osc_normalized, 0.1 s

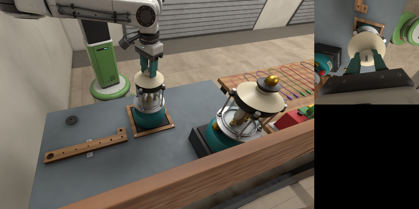R 699 -10 298, 0 0 -100, -98 -17 0, 38. Base. Camera 1107 -257 637, -54 39 -75, 55 83 4

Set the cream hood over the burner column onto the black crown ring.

[0.000, 0.000, -0.006, 0.000, 0.000, 0.000, 0.31, 0.000, 0.000, 0.000]
